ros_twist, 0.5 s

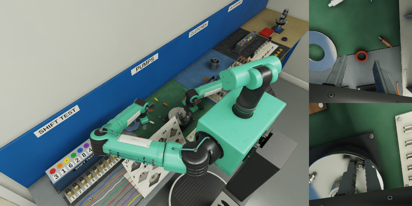R 417 -193 76, 0 0 -100, -100 6 0, 16. L 546 133 140, 0 0 -100, -94 34 0, 45. Base. Camera -68 572 1273, 47 -42 -77, -69 -73 -2

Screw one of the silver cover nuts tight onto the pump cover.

right_twist: {linear: {x: 0.000, y: 0.000, z: 0.001}, angular: {x: 0.01, y: 0.00, z: 0.91}}
right_gripper: {position: 0.029}
left_twist: {linear: {x: 0.000, y: 0.000, z: 0.000}, angular: {x: 0.00, y: 0.00, z: 0.00}}
left_gripper: {position: 0.045}
cmd_vel: {linear: {x: 0.000, y: 0.000}, angular: {z: 0.000}}
